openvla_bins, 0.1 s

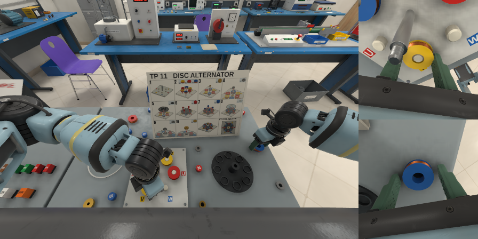R 359 118 553, 0 65 76, 96 -20 17, 62. L -109 240 434, -14 71 69, 61 61 -51, 46. Base. Head 0 50. Camera 516, 0 -64 -77

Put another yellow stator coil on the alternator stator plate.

128 128 128 128 128 128 86 128 128 128 128 128 128 141 128 128 128 128 128
